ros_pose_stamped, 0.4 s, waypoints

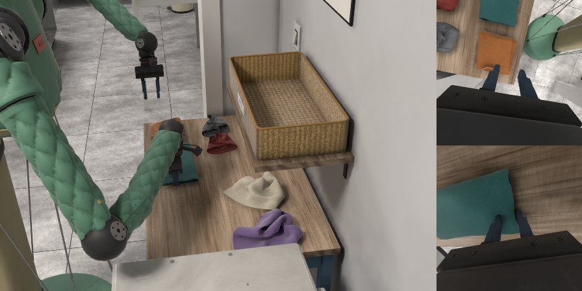R 503 20 796, -1 16 -99, 4 -99 -16, 31. L 443 413 936, 1 -37 -93, -100 -1 0, 40. Base. Camera 495 -1550 1871, 9 85 -52, 99 -12 -3
right_pose: {position: {x: 0.5034, y: 0.0205, z: 0.7961}, orientation: {x: -0.996, y: -0.022, z: 0.001, w: 0.081}}
right_gripper: {position: 0.0312}
left_pose: {position: {x: 0.4428, y: 0.4129, z: 0.9357}, orientation: {x: 0.698, y: -0.690, z: 0.136, w: 0.133}}
left_gripper: {position: 0.0395}
base: {forward: 0.0000, left: 0.0000, turn_left: 0.000}

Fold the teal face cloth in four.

right_pose: {position: {x: 0.5030, y: 0.0272, z: 0.7942}, orientation: {x: -0.991, y: -0.022, z: 0.005, w: 0.130}}
right_gripper: {position: 0.0172}
left_pose: {position: {x: 0.4430, y: 0.4131, z: 0.9355}, orientation: {x: 0.698, y: -0.690, z: 0.136, w: 0.133}}
